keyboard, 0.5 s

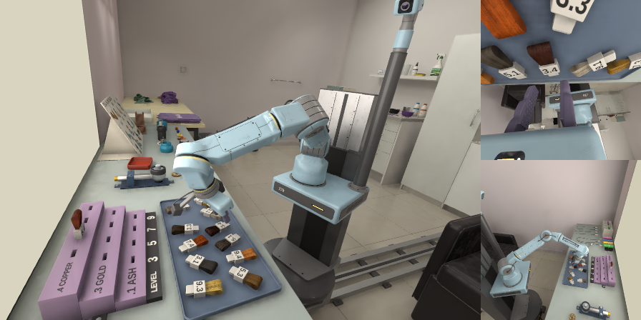R -32 378 575, 32 90 29, -67 0 74, 37. Base. Camera 1215, 3 35 94, 100 -9 0

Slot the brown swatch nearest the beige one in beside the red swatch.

> a1 f29 w2 l1
